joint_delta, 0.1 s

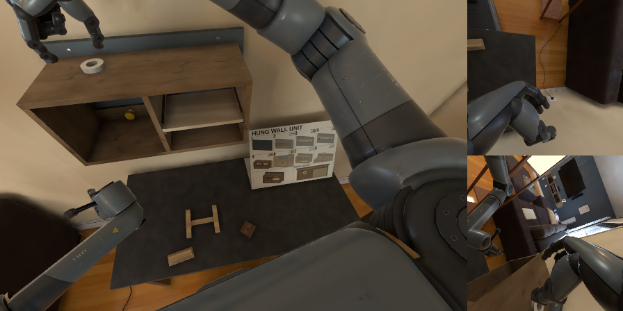R joints 89 36 -45 94 95 -72 -33, 559 114 706, 40 14 -91, -22 97 5, 39, tips 16 9 124, 27 84 125, 6 44 75, -13 40 67. L joints 16 48 -54 107 1 -87 -95, 532 310 266, 81 54 -24, 33 -7 94, 36, tips 17 -20 124, 26 -73 124, 6 -73 124, -13 -40 67. Torso joints 759. Base. Head -21 54. Camera 119 -26 865, 56 -21 -80, -35 -94 0

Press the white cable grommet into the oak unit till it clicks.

done
